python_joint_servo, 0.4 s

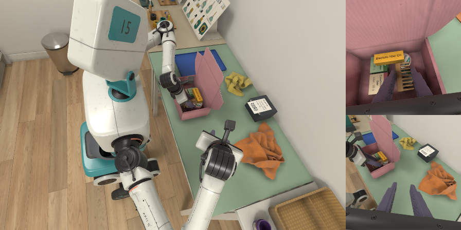R joints 107 81 -57 123 -62 86 8, 374 -244 250, 48 47 -74, 70 -71 0, 38. L joints 102 23 -91 131 -113 96 106, 411 51 45, 57 -1 -82, -2 -100 0, 43. Torso joints 193. Base. Camera 75 -427 844, 23 45 -86, 95 -30 10
right.servo_j([1.872, 1.419, -0.995, 2.149, -1.074, 1.508, 0.145])
right.gripper.move(0.038)
left.servo_j([1.775, 0.401, -1.588, 2.290, -1.966, 1.673, 1.853])
left.gripper.move(0.043)
torso.move(0.193)
base.move(0.000, 0.000, 0.000)

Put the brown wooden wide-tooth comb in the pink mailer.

left.servo_j([1.768, 0.398, -1.595, 2.291, -1.977, 1.674, 1.863])
left.gripper.move(0.058)
